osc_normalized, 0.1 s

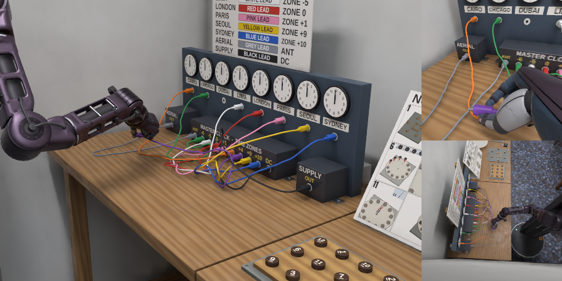R 173 -505 75, 62 22 -75, 33 -94 0, 4, tips 12 28 104, 13 51 106, 6 38 55, -8 35 49, -18 34 44. Base. Camera -1183 -295 492, 91 -28 -31, -30 -95 0

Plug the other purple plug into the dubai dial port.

[0.078, -0.021, 0.033, 0.001, 0.000, -0.078, 1.00, 0.000, -0.006, 0.006, -0.006, 0.006, 0.007, 0.000, 0.000, -0.007, 0.001, 0.006, -0.006, -0.002, 0.006, -0.007, 0.000, 0.000, 0.000]
